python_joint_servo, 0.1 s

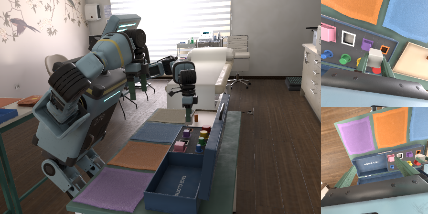R joints 159 42 -88 108 -53 106 -108, 390 -186 367, 0 0 -100, 0 100 0, 110. L joints 133 26 -98 93 -78 88 -110, 525 106 155, -1 0 -100, -7 100 1, 34. Torso joints 372. Base. Camera 796 -1159 654, -30 90 -32, 95 29 -7
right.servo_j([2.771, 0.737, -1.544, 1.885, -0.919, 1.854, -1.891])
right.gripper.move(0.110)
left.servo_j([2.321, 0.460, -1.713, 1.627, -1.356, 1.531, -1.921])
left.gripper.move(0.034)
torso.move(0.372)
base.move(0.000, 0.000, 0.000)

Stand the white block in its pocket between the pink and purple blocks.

right.servo_j([2.770, 0.737, -1.544, 1.886, -0.919, 1.853, -1.890])
left.servo_j([2.307, 0.353, -1.692, 1.578, -1.358, 1.526, -1.903])
left.gripper.move(0.028)
